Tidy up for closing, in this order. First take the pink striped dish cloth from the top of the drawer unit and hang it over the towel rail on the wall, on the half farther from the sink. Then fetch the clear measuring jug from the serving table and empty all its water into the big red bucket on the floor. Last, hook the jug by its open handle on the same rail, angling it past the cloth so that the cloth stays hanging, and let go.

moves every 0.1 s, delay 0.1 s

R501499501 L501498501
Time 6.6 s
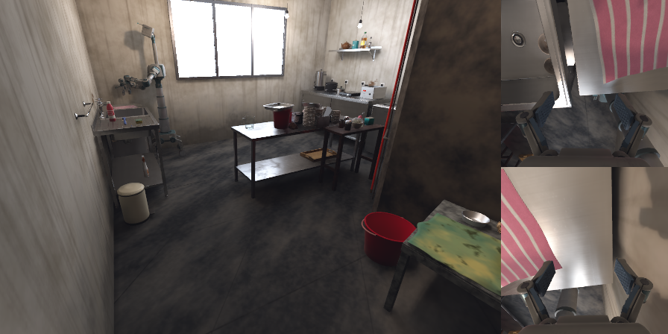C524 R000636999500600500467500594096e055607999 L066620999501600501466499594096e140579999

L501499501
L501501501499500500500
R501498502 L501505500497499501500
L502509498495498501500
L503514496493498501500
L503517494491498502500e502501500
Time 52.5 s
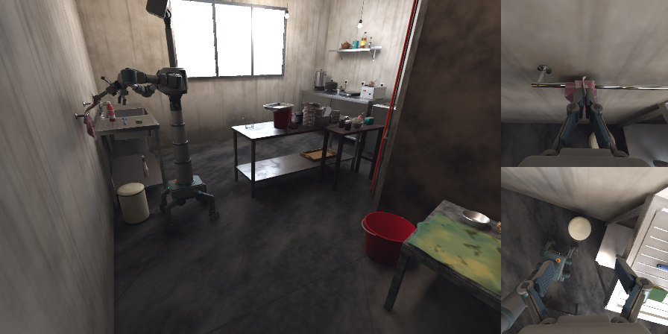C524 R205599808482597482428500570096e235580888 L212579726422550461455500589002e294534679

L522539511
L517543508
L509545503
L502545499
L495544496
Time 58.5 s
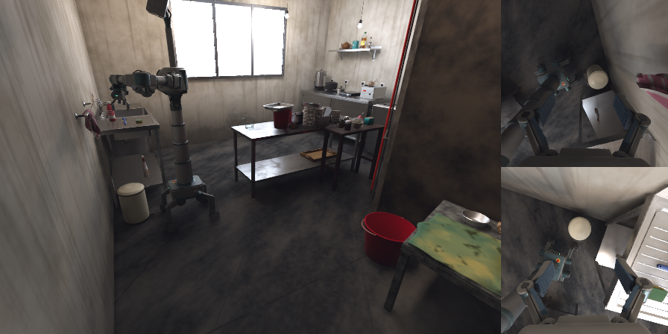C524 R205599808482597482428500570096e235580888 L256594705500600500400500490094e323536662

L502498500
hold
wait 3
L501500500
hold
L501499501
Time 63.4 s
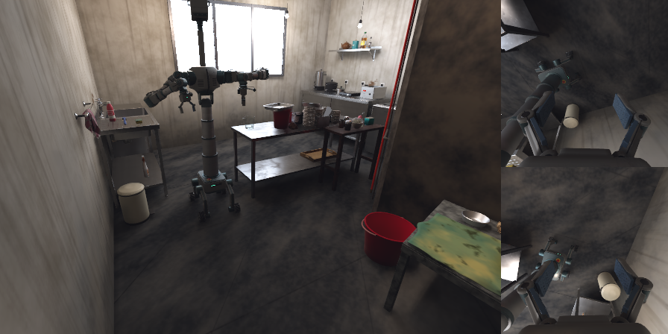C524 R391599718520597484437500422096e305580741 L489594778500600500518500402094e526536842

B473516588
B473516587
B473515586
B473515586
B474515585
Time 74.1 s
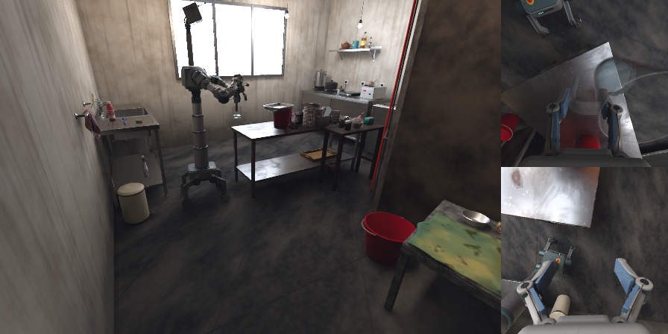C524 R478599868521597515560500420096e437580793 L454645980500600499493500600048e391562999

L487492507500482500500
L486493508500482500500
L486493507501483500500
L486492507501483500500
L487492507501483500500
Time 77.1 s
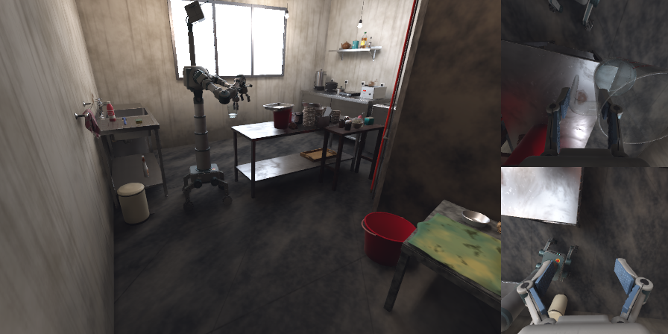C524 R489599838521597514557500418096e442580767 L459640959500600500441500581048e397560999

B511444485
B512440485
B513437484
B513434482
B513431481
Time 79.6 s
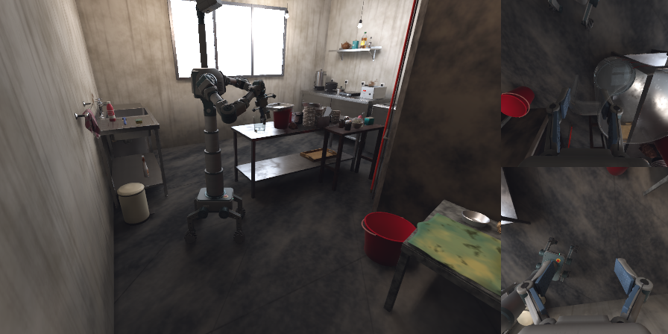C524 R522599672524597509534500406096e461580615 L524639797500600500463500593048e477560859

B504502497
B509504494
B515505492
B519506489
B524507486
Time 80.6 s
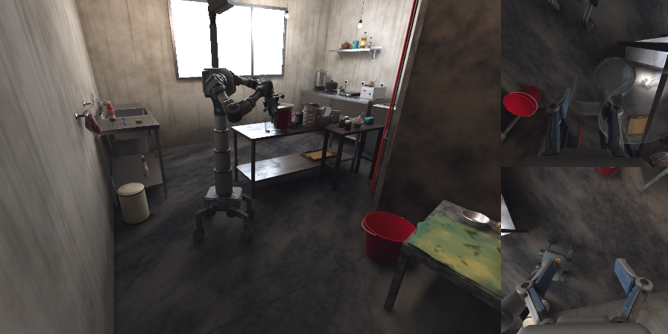C524 R539599669525597506524500403096e472580617 L554639793500600500473500596048e514560858

B550516471
B553517468
B557517466
B560518465
B562519463
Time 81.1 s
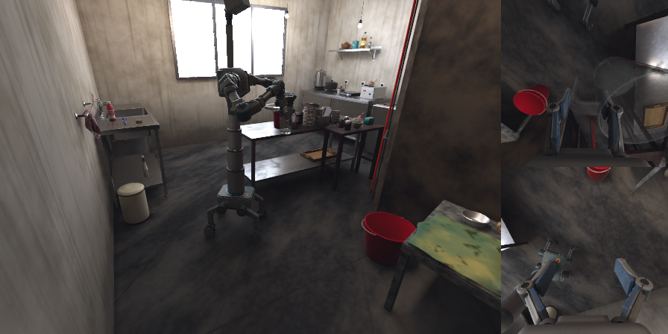C524 R562599662526597503511500401096e487580619 L593639783500600500486500599048e557560853

B564520461
B567521460
B569521459
B570522458
B571522458
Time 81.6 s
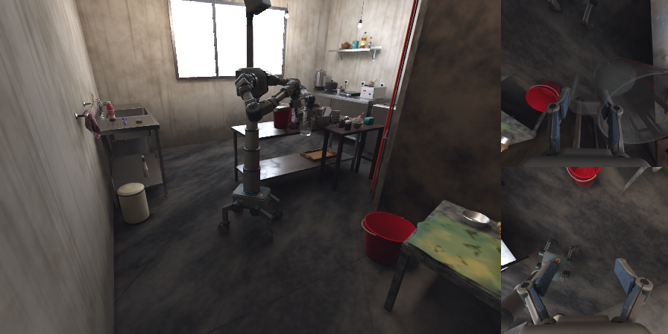C524 R584599652526597499497500400096e504580619 L631639767500600500500500600048e609560840

B572522458
B573522457
B573522457
B573522457
B572521457
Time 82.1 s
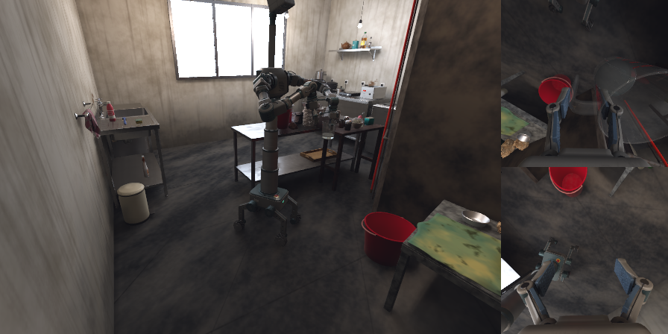C524 R607599636525597495481500402096e523580616 L672640742500600500516500599048e662560818

B571521458
B569521459
B567521459
B566521460
B564520462
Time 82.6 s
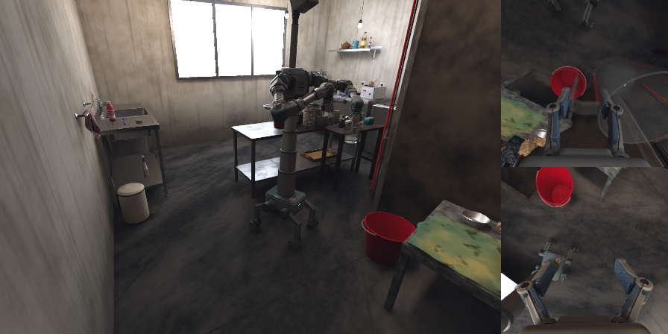C524 R628599615524597491465500406096e541580611 L710639709500600500532500595048e709560788

B561519464
B558518466
B555517467
B551516469
B547515472
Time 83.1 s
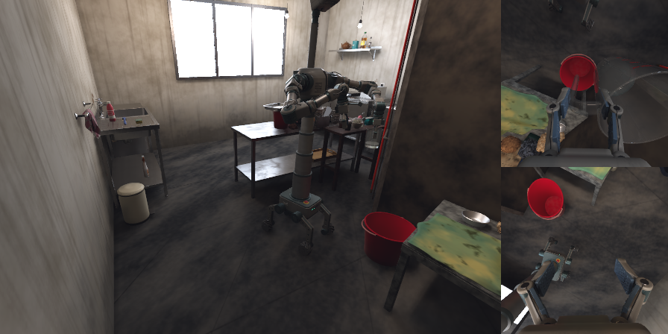C524 R640599599523597488454500411096e554580604 L732640683500600500543500590048e744560759

B544514474
B540513476
B536512479
B531510481
B526509484
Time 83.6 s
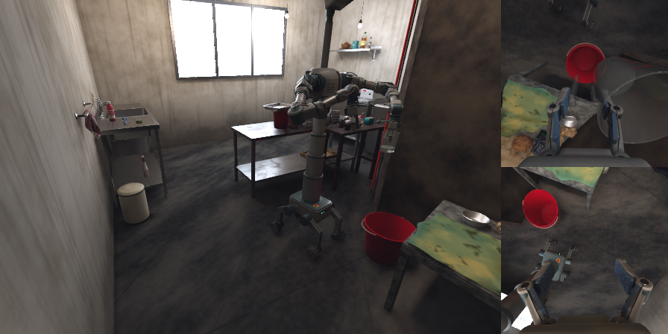C524 R649599586522597486447500415096e563580598 L747640662500600500550500586048e765560736

B521507487
B517506490
B512504493
B507502496
hold
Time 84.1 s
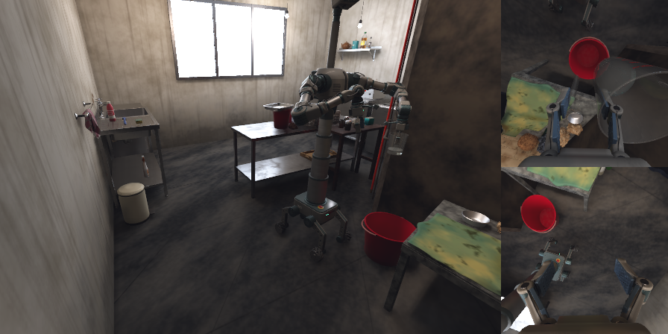C524 R651599581521597485444500417096e566580596 L753640653500600500553500585048e773560727

hold
hold
R498500501 L498498501
R499503500e502504499 L500502500e499507499
R500506500e502508499 L500505500e499514500
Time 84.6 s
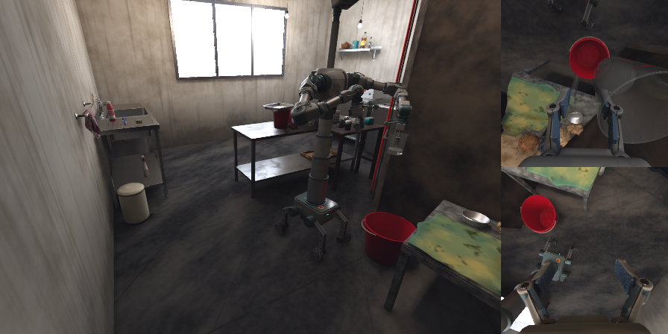C524 R651600581521597485444500417096e566581596 L752641653500600500553500585048e773561727

R500509501e502512499 L500508501e499518500
R499512501e502514499 L499511501e499520500
R499516501e502518499 L499515501e499523500
R499519501e502521499 L499518501e499525500
R499522501e501523500 L499521501e499527499
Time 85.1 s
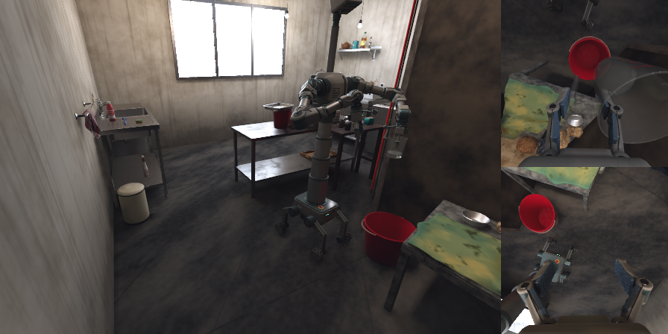C524 R651610581521597485444500417096e566589596 L752650653500600500553500585048e773572728

R499524501e500523501 L500524501e498529499
R499523501e500522501 L499522501e498527499
R499520501e501520500 L499518501e499523499
R499518501e502520499 L499517501e500522498
R499519501e502521499 L500519501e499524499
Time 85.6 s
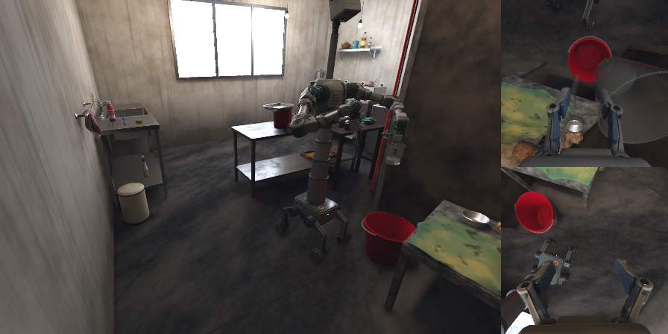C524 R651622581521597485444500417096e566600596 L752662653500600500553500585048e772586728

R499519501e502521499 L500518501e499524499
R499519501e502521499 L499518501e500523499
R499520501e502522499 L499519501e500524498
R499521501e502523499 L499520501e500525498
R499521501e502523499 L499520501e500525499
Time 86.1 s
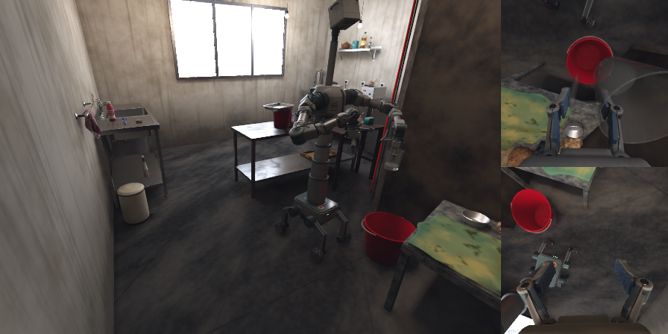C524 R651632581521597485444500417096e566612596 L752673653500600500553500585048e772599729

R499520501e502523499 L499519501e500525499
R499520501e502522499 L499519501e500525498
R499520501e502522499 L499519501e500524498
R499520501e503522498 L499518501e500524498
R500521501e503523498 L500520501501500500500e500525498
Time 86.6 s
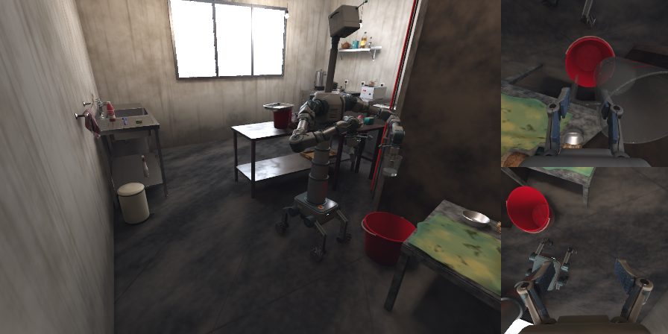C524 R651644581521597485444500417096e566624595 L752684653500600500553500585048e772613729

R500522501e502523499 L499522501e500526498
R499521501e502522499 L499520501e500525498
R499519501e502522498 L499517501e501523498
R499520502e502523498 L499519501e501525498
R499520501e503523498 L500519501e501525498
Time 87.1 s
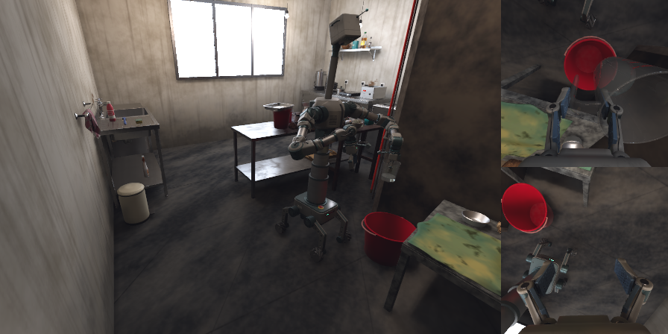C524 R651657581521597485444500417096e566636595 L752698654500600500553500585048e772626729

R499521501e502523498 L499520501e501525498
R499521501501500500500e502523498 L500520501e501525498
R499520501e503522497 L499519501e501525498
R499519501e503522497 L499518501e501525498
R499521501e502523497 L499519500e501526497
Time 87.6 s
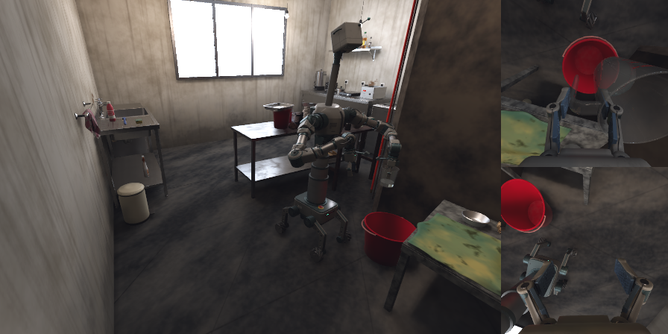C524 R651669581521597486444501417096e566648594 L752709654500600500553500585048e773639730

R499521501e503523497 L499520501e501527497
R499521500e503523497 L500520501e501527498
R499520500e503523497 L500520501e501526498
R499519501e503522496 L499519501e501526497
R499520501e503522496 L499519501e502526497
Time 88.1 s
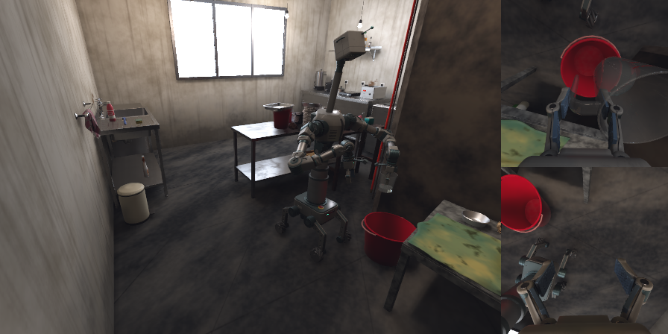C524 R651681581521597486444500417096e566660592 L752721654500600500553500585048e774653730

R500521501e503523496 L500519501e502527497
R500521501e503524496 L500520501e501528498
R499518501e503523496 L500518500e501527497
R499515501e503521495 L499515500e502526497
R499512501499500500500e504519494 L499511500e502524498
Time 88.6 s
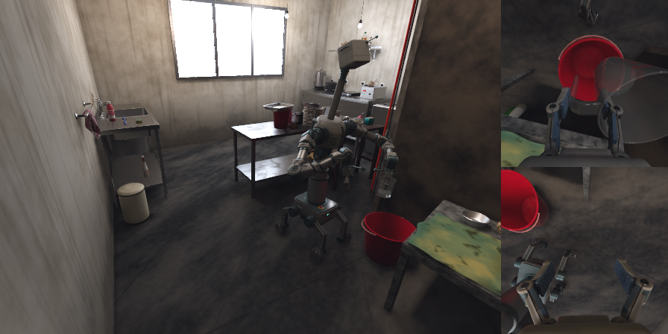C524 R651690581521597486444500417096e566671590 L752731653500600500553500585048e775667730

R500510501e504515495 L500508501e501519498
R500506501e502509497 L500504500e500513498
Re501504499 Le499508498
hold
hold
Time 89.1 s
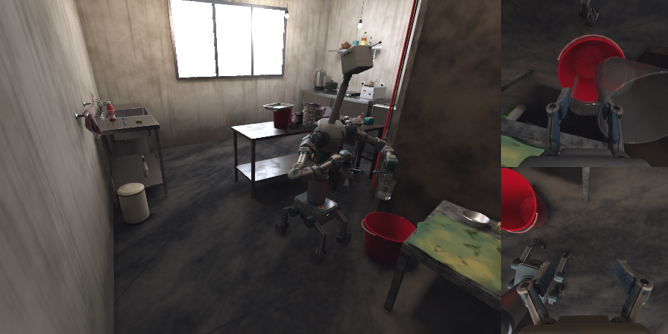C524 R651693581521597485444500417096e567675589 L752734653500600500553500585048e775674730

hold
L501502490499499500500
R499499501 L503506479497499501500
L504511467496498502500
R499499500 L506514458495497502500
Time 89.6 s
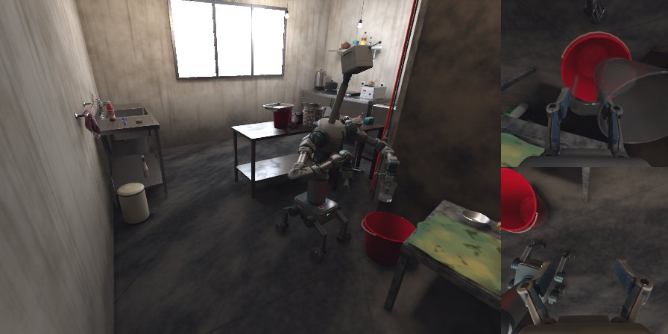C524 R651694581521597485444500417096e567675589 L754738643497600495551506586048e774676725

L507515452493497503500
L507515450492496503500
L507516449491496504500
L508515451489497505500
L508510461486497506500
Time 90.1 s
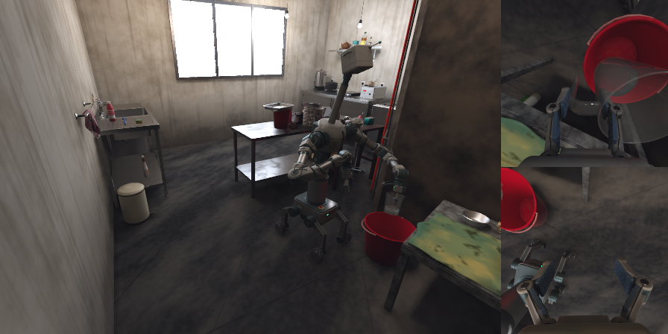C524 R651694581521597486444500417096e567675589 L757747618489597480545523586048e767684709

L506505474485497507500
L505499489484499507500
L504496499483500507500
L504494506483500508500
L503493509484500508500
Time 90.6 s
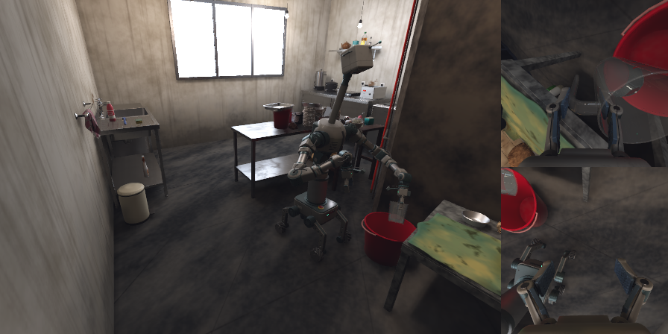C524 R651694581521597486444500417096e567675589 L760748612475582448536557573048e766689717

L504493510485500507500
L504495511486500507500
L505496512486500507500
L506496513486500507500
L506496513487500506500
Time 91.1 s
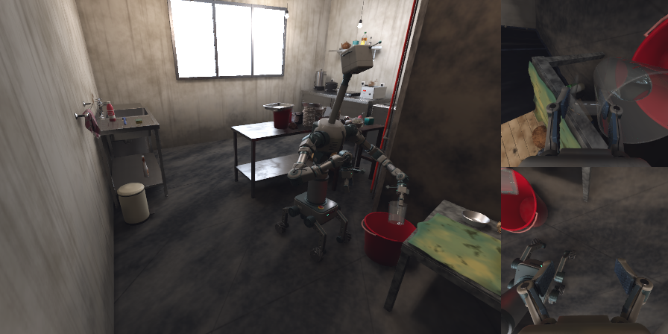C524 R651694581521597486444500417096e567675589 L762747617466563430528578556048e763693731

L505496513487500506500
L505495513488500506500
L505495513488500505500
L505494513489501505500
L505495513489501505500
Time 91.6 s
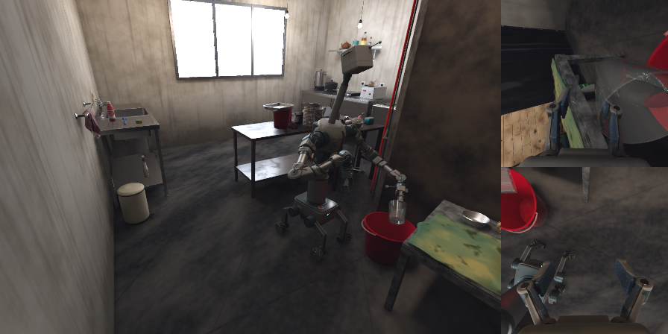C524 R651694581521597486444500417096e567675589 L765745624460541418518591537048e757699738

L505494512489500505500
L504494512490500505500
L505493512490500505500
L505494512490500505500
L505494513489500505500
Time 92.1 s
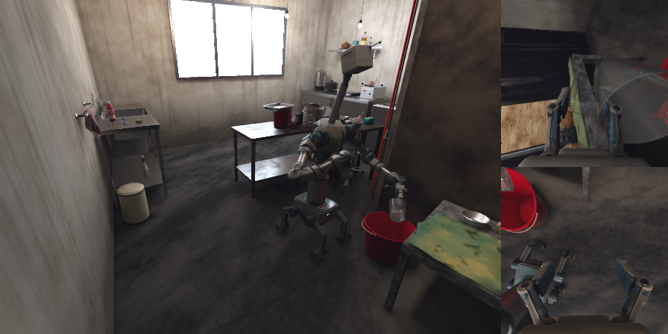C524 R651694581521597486444500417096e567675589 L769742630457518412508598516048e751704741

L505495514489500505500
L506495514489500505500
L505496514489501506500
L506497515488501506500
L506498516488500506500
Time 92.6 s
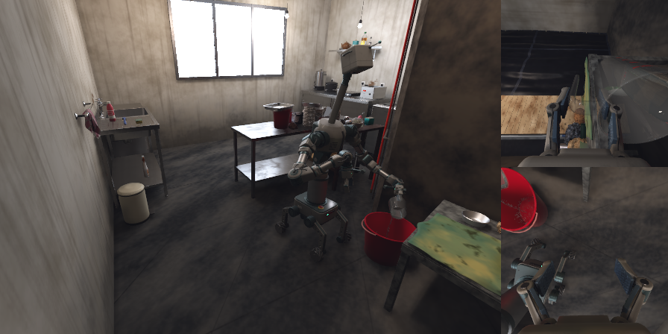C524 R651694581521597486444500417096e567675589 L772741637456497410499600497048e746709738

L507499516488500506500
L507499516488500506500
L506498514489500505500
L504499511491501504500
L502498506
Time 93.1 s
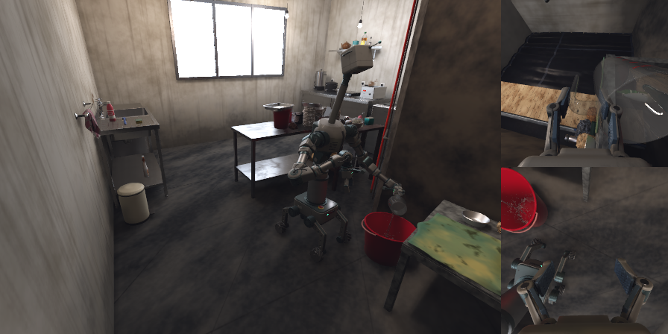C524 R651694581521597486444500417096e567675589 L776742645457475413489597477048e745710730

hold
hold
L499498500499500500500
hold
hold
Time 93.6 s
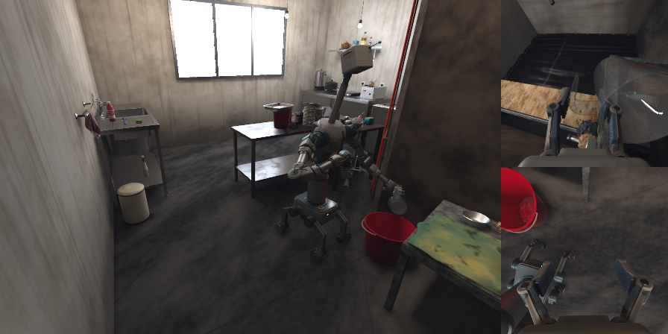C524 R651694581521597486444500417096e567675589 L776742645457473414489596476048e746710729

L499497501
L499497501499500501500
hold
hold
hold
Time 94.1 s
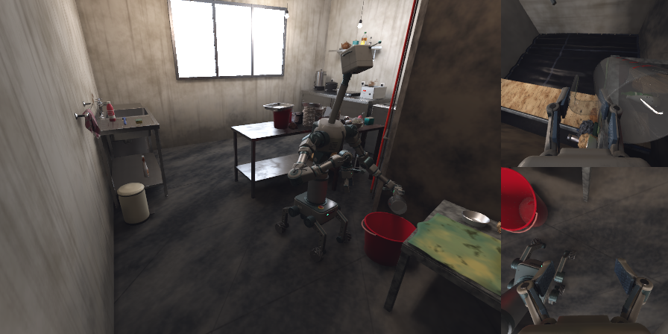C524 R651694581521597486444500417096e567675589 L776742645457473414488596475048e745710729

hold
hold
L499497500
hold
hold
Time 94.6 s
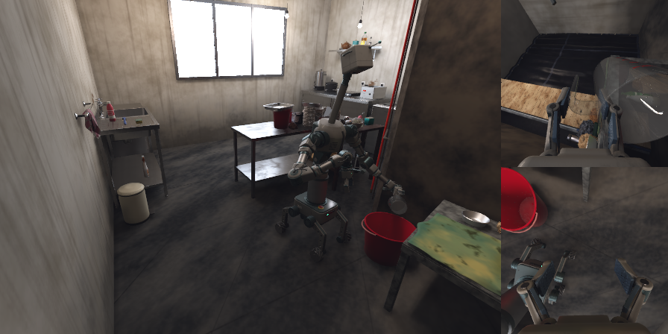C524 R651694581521597486444500417096e567675589 L776741645457473414488596475048e745710729

hold
hold
L499498500
hold
hold
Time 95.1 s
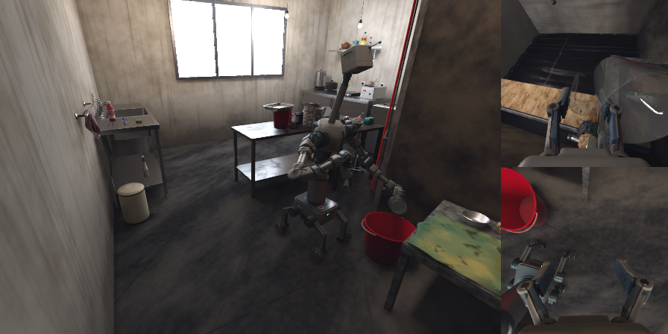C524 R651694581521597486444500417096e567675589 L776741645457473414488596475048e745710729

hold
hold
hold
hold
hold
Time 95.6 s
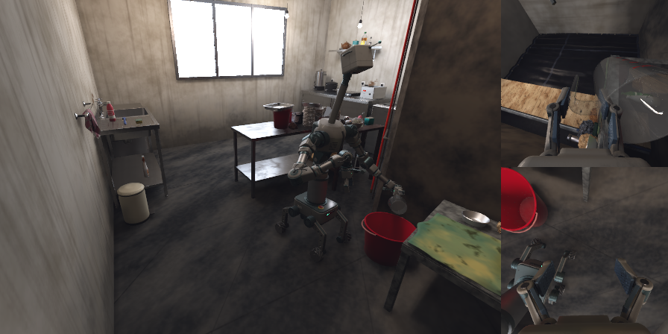C524 R651694581521597486444500417096e567675589 L776741645457473414488596475048e745710729

hold
hold
hold
hold
hold
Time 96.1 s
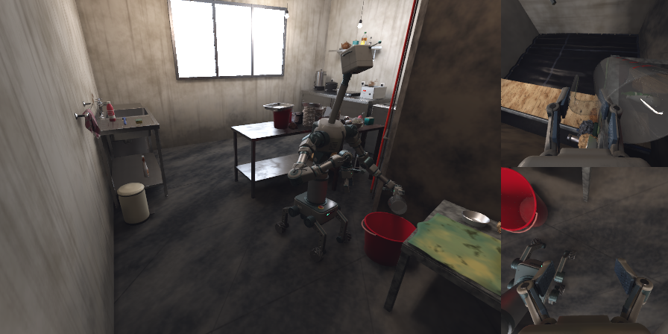C524 R651694581521597486444500417096e567675589 L776741645457473414488596475048e745710729

hold
hold
hold
hold
hold
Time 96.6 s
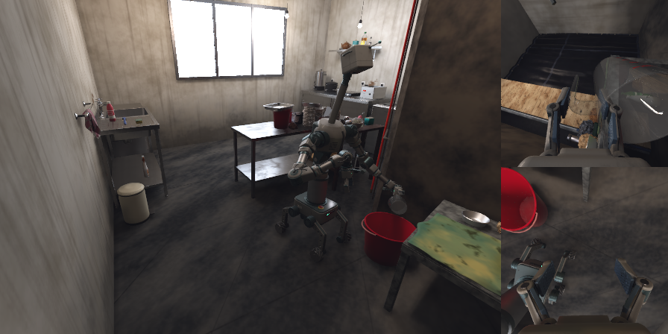C524 R651694581521597486444500417096e567675589 L776741645457473414488596475048e745710729

hold
hold
hold
hold
hold
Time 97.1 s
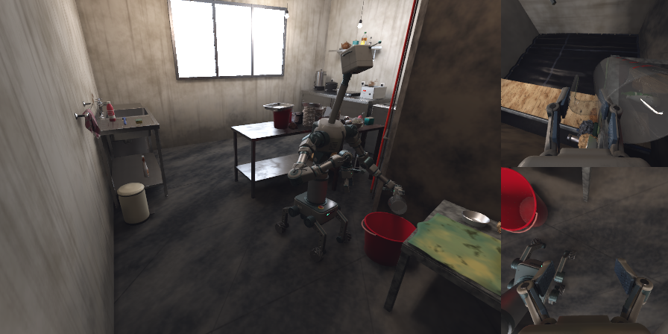C524 R651694581521597486444500417096e567675589 L776741645457473414488596475048e745710729

hold
hold
hold
hold
hold
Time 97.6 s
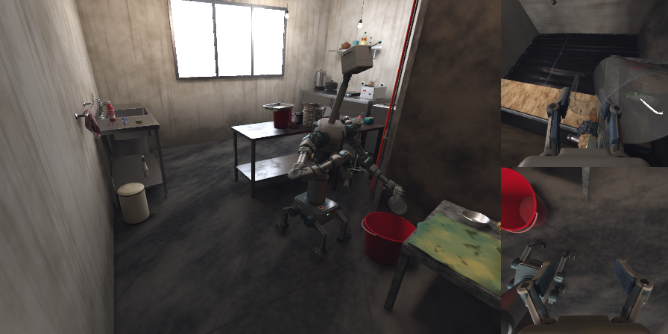C524 R651694581521597486444500417096e567675589 L776741645457473414488596475048e745710729

hold
hold
hold
hold
hold
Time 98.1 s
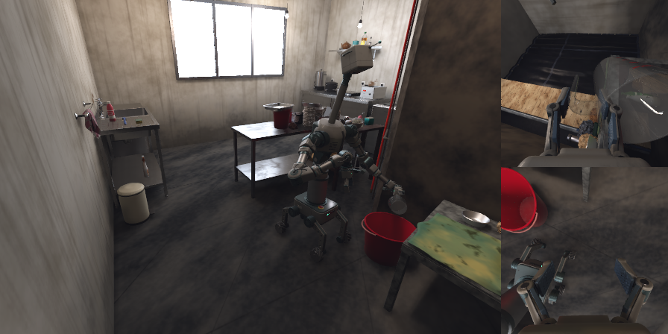C524 R651694581521597486444500417096e567675589 L776741645457473414488596475048e745710729

hold
hold
hold
hold
hold
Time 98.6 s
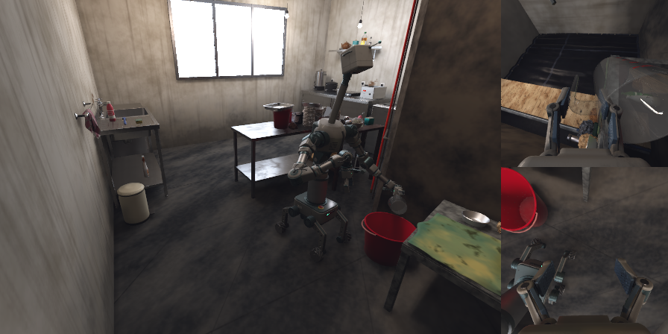C524 R651694581521597486444500417096e567675589 L776741645457473414488596475048e745710729

hold
hold
hold
hold
hold
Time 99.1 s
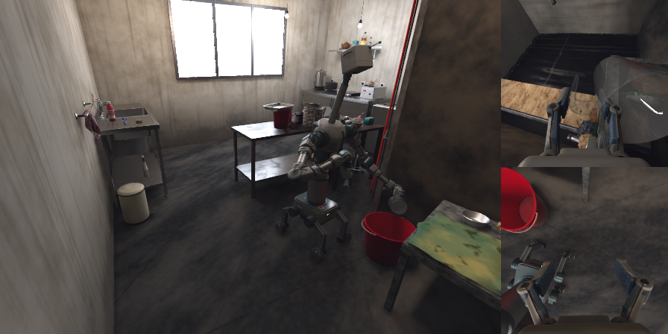C524 R651694581521597486444500417096e567675589 L776741645457473414488596475048e745710729

hold
hold
hold
hold
hold
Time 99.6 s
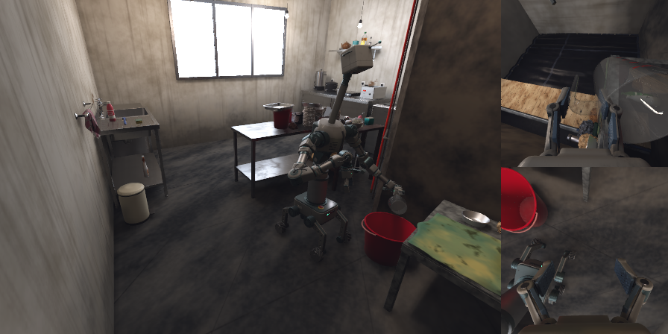C524 R651694581521597486444500417096e567675589 L776741645457473414488596475048e745710729

hold
hold
hold
hold
hold
